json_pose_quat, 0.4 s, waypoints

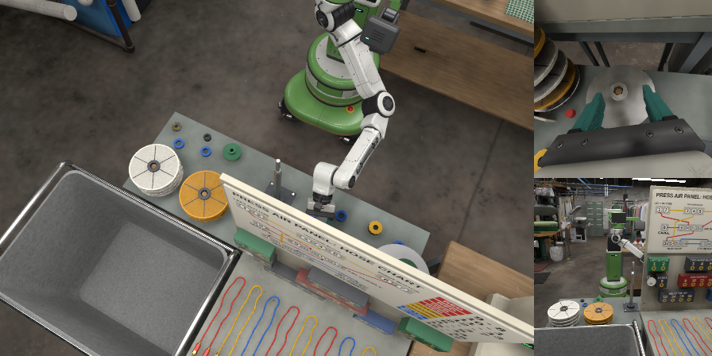R 999 255 133, 75 23 -62, 29 -96 0, 67. Base. Camera 1382 263 1548, -33 -17 -93, -44 90 -1
{"arm": {"position": [0.999, 0.255, 0.133], "rotation": [0.063, -0.890, -0.131, -0.433], "gripper": 0.067}, "base": [0.000, 0.000, 0.000]}

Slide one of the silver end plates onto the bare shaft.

{"arm": {"position": [1.043, 0.287, 0.100], "rotation": [0.083, -0.882, -0.169, -0.431]}}
